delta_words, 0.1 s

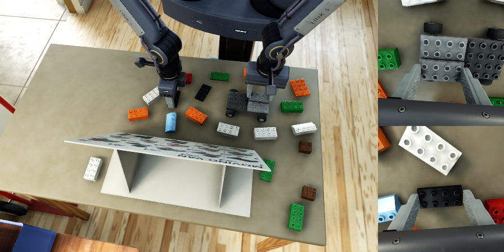R -91 755 511, 0 100 0, 19 0 98, 62. L 181 715 478, 0 100 0, -98 0 21, 57. Base. Camera 773, -5 88 47, 100 5 0

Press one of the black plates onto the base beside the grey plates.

R down 1 tipaway 0 L down 4 close 11 B500500500
